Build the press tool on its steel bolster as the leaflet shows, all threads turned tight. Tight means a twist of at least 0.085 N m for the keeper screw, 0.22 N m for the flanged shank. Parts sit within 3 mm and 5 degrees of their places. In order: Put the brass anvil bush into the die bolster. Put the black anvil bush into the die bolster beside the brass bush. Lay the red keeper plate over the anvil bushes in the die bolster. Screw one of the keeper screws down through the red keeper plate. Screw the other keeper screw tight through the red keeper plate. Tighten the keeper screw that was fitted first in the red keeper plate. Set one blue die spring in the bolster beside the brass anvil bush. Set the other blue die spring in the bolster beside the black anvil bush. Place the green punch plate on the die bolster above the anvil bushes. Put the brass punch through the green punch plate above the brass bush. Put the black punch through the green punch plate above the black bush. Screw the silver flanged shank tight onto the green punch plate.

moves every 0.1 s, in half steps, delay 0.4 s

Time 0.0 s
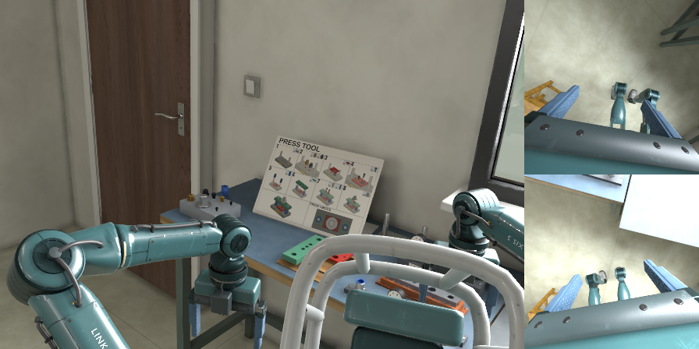C521 R601642459500600501597500476110e631600391 L492654444500600501597500476110e433590397

hold
R500496500 L500496500
R500488500e500488500 L500488500e500488500
R500476500e500474500 L500476500e500474500
R500464500e500462500 L500464500e500462500
R500454500e500458500 L500454500e500458500
R500444500e497454501 L500446500e501454498
R500450500e497454501 L500450500e501454498
R500454500e498454499 L500454500e501456498
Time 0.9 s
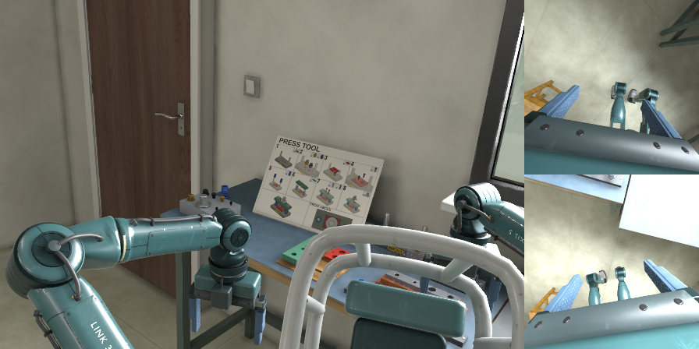C521 R601638459500600501597500476110e631598391 L492650444500600501597500476110e433587397

R500460500e500458500 L500460500e500458500
R500458500e500458500 L500458500e500458500
R500458500e500458500 L500458500e500458500
R500460500e500458500 L500460500e499458502
R500460500e502458501 L500460500e499458502
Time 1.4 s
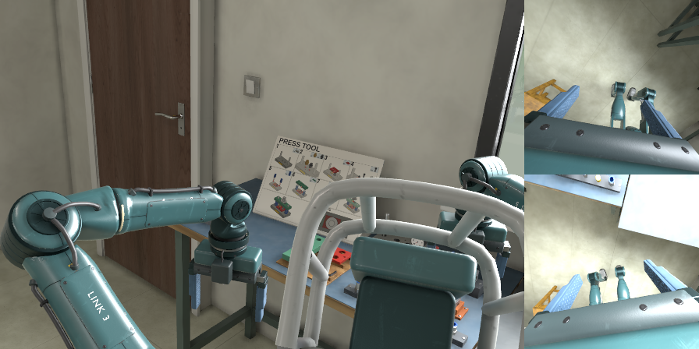C521 R601625459500600501597500476110e630586391 L492637444500600501597500475110e433576397

R500456500e500456500 L500456500e500456500
R500456500e500456500 L500456500e500456500
R500456500e500456500 L500456500e500456500
R500458500e502458501 L500458500e500456500
R500456500e500456500 L500456500e500456500
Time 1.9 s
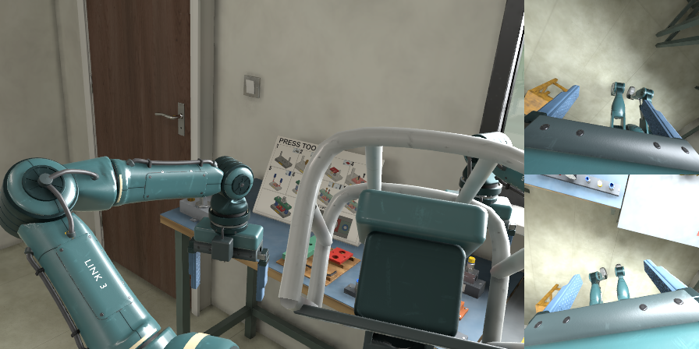C521 R601614459500600501597500476110e630575391 L491627444500600501597500475110e433565397

R500456500e500456500 L500456500e500456500
R500460500e503458499 L500460500e499458502
R500472500e504462500 L500472500e498462504
R500486500e503476499 L500486500e499476502
hold
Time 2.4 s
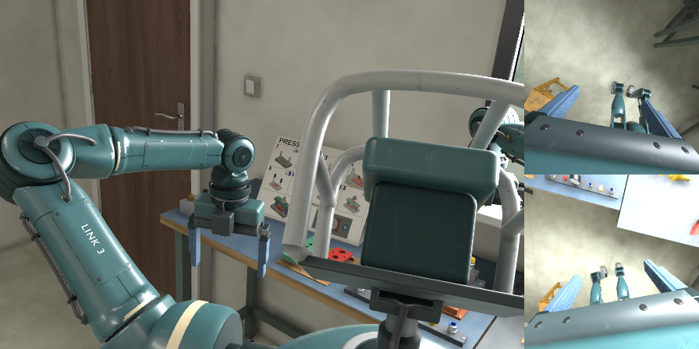C521 R601602459500600501597500476110e630563391 L491615444500600501597500475110e433553397

hold
hold
hold
hold
B501501500
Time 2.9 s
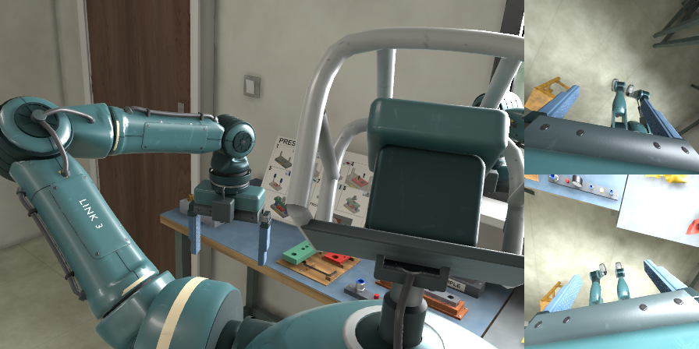C521 R601598459500600501597500476110e631556391 L491610444500600501597500476110e433545397

B503502500
B507505500
B511508501
B515511501
B519513501
B523516501
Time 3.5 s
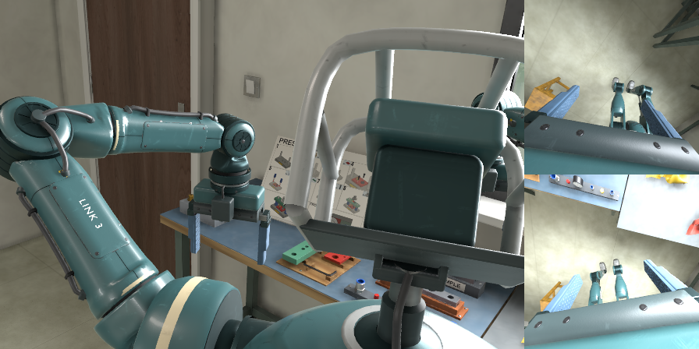C521 R601597459500600501597500476110e631556391 L491610445500600501597500475110e433546398

B526518501
B529521501
B532523502
B536525502
B539527502
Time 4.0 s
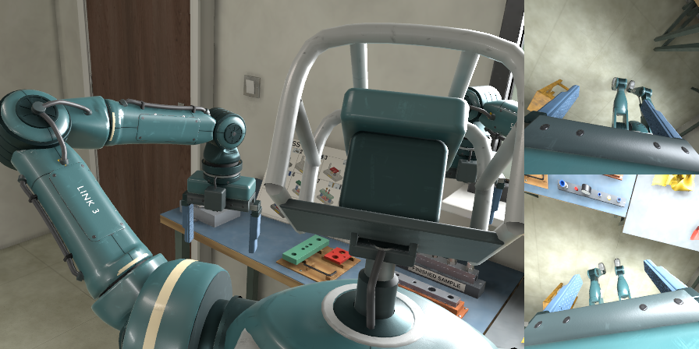C521 R596597471500600501597501476110e627556401 L487610455500600501597500476110e429545407

B542529502
B544531502
B546533503
B549535503
B551536503
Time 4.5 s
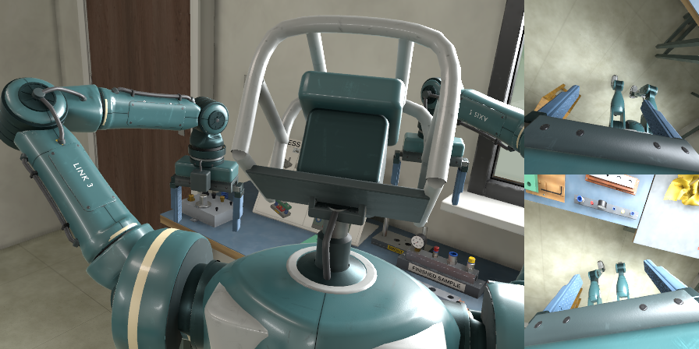C521 R587597492500600501597501477110e619556422 L478610476500600501597500476110e421545426

B553537502
B554539502
B556540503
B557540503
B558541503
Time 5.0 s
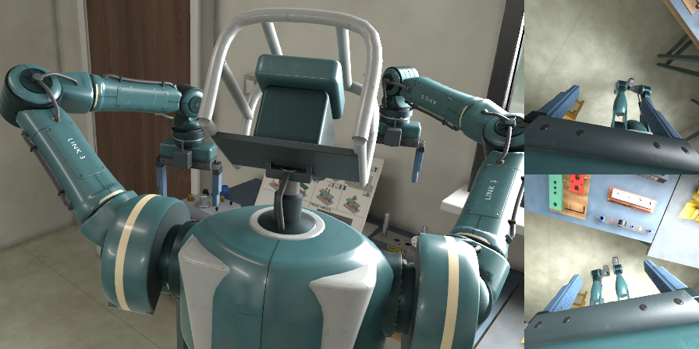C521 R574597522500600501597500478110e607556451 L465610505500600501597500477110e409545454

B558541503
B558542503
L500500500 B558541503
B559541503
B559541503
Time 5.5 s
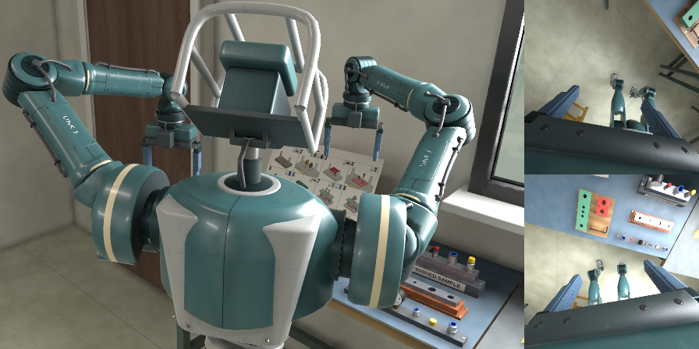C521 R559597556500600501598500478110e592556486 L450610538500600501598500478110e394546486

B558541503
B556540503
B555539503
B554539503
B552537503
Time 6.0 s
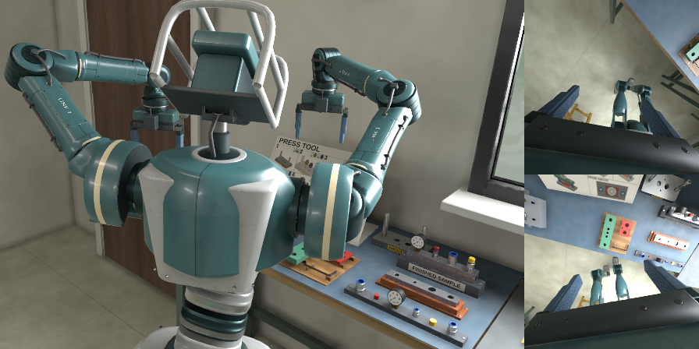C521 R543597592500600501598500480110e577556522 L434610573500600501598500479110e379545520

B550536502
B548534502
B546533502
B544531503
B541529502
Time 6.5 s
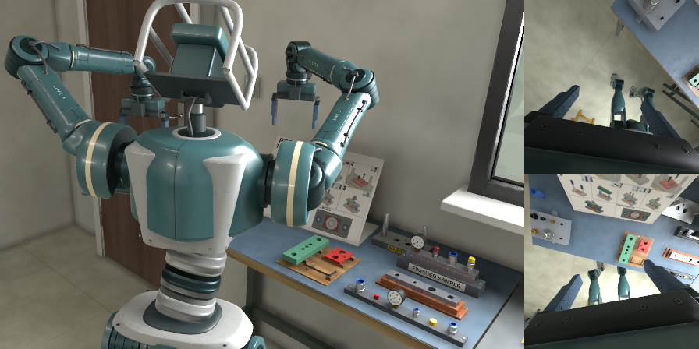C521 R527597624500600501598500481110e562556555 L419610604500600501598500481110e364545551

B538527502
B535524502
B532522502
B529520501
B525518501
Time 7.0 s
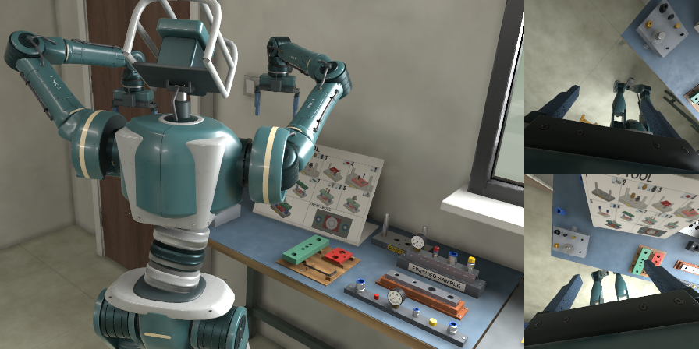C521 R515597651500600501598500481110e549556582 L406610630500600501598500481110e352545577

B521515501
B517513501
B514510501
B511507501
B507504500
